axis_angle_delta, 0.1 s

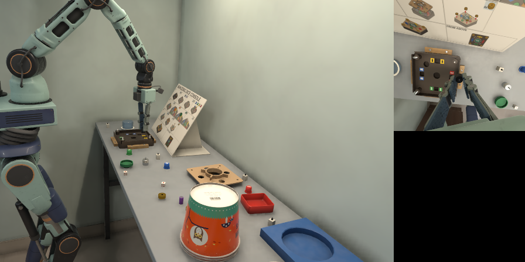R 483 -69 108, 0 0 -100, 17 -98 0, 19. Base. Camera -146 -1307 543, 58 76 -31, 81 -59 7

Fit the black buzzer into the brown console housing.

position: 1.0 5.4 -0.6; rotation: 0.00 0.00 1.00 1.0; gripper: 1.4
